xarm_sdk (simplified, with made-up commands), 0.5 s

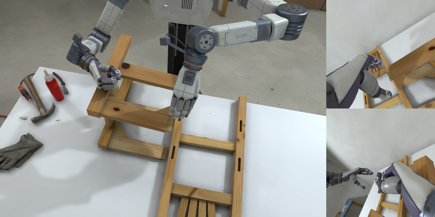R 578 -109 1180, -12 99 -3, 99 12 -2, 0, tips 35 65 102, 21 42 63, 5 40 64, -10 38 59, -22 37 54. L 631 85 1168, -1 -16 -99, -100 0 1, 84, tips 15 3 124, 21 -96 125, 4 -97 126, -13 -97 121, -27 -94 107. Base. Camera 1133 150 1887, -54 -12 -83, -22 98 0
right.set_servo_cartesian([578.2, -109.2, 1180.0, -145.3, -87.7, 62.3])
right.set_gripper_position(0)
right.move_thumb(34.6, 65.1, 102.1)
right.move_index(20.7, 41.7, 63.4)
right.move_middle(5.5, 40.0, 64.2)
right.move_ring(-9.5, 37.9, 58.6)
right.move_little(-21.9, 37.4, 54.5)
left.set_servo_cartesian([631.1, 85.1, 1168.4, 179.3, -9.3, -89.9])
left.set_gripper_position(744)
left.move_thumb(15.4, 2.6, 124.2)
left.move_index(20.9, -96.2, 125.4)
left.move_middle(3.6, -96.5, 125.8)
left.move_ring(-12.6, -96.6, 121.2)
left.move_little(-27.1, -94.4, 107.2)
base.move(0.0, 0.0, 0.0)

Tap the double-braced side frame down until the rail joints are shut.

right.set_servo_cartesian([495.4, -109.8, 1169.5, -88.0, -88.3, 4.8])
right.move_thumb(35.0, 65.2, 102.1)
right.move_index(20.8, 41.6, 63.6)
right.move_middle(5.5, 40.7, 64.4)
right.move_ring(-9.5, 37.6, 59.0)
right.move_little(-21.9, 37.1, 54.9)
left.set_servo_cartesian([635.4, 84.8, 1165.2, 179.0, -9.2, -89.9])
left.set_gripper_position(743)
left.move_thumb(15.3, 2.6, 124.2)
left.move_index(21.0, -96.2, 125.3)
left.move_middle(3.6, -96.3, 125.8)
left.move_little(-27.8, -97.7, 105.5)
base.move(-0.2, 0.2, 0.0)
